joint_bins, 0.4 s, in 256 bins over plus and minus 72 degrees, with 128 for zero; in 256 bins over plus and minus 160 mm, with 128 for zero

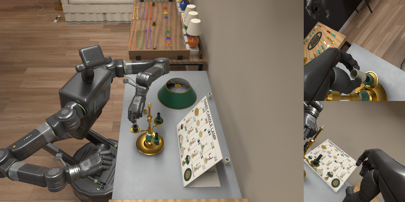R joints 106 116 -82 118 162 -49 -67, 368 -372 297, 47 52 -71, 48 52 70, 37, tips 15 11 113, 15 83 114, 6 44 74, -10 40 66, -21 39 59. L joints 101 27 -68 120 100 -71 2, 340 -39 226, 0 -2 -100, 6 100 -2, 17, tips 15 -31 124, 24 -63 125, 6 -63 125, -10 -42 56, -22 -42 51. Torso joints 161. Base. Camera 732 -849 1197, -25 68 -69, 94 34 0

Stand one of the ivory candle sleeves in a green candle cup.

128 128 128 128 128 128 128 98 128 128 128 128 128 128 128 128 128 128 128 128 128 128 128 126 128 127 129 126 129 128 7 128 128 128 128 128 128 128 128 128 128 128 128 128 128 128 128 128 128 128
